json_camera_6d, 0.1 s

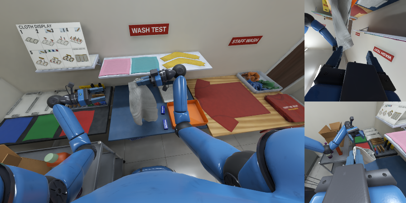R -74 -107 568, -96 23 13, -11 -79 60, 8. L -312 -48 632, 89 -23 40, -43 -71 55, 75. Base. Head -6 52. Camera 1690, 0 -62 -79
{"right": {"position": [-0.074, -0.107, 0.568], "rotation": [-0.241, -0.563, -0.790, -0.108, -0.794, 0.598], "gripper": 0.008}, "left": {"position": [-0.312, -0.048, 0.632], "rotation": [-0.157, 0.662, 0.733, -0.432, -0.713, 0.552], "gripper": 0.075}, "base": [0.000, 0.000, 0.000], "head": [-0.106, 0.906]}

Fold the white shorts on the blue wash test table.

{"right": {"position": [-0.076, -0.106, 0.566], "rotation": [-0.202, -0.544, -0.815, -0.128, -0.810, 0.572], "gripper": 0.006}, "left": {"position": [-0.312, -0.048, 0.631], "rotation": [-0.157, 0.662, 0.733, -0.432, -0.713, 0.552], "gripper": 0.075}, "base": [0.000, 0.000, 0.000], "head": [-0.105, 0.908]}
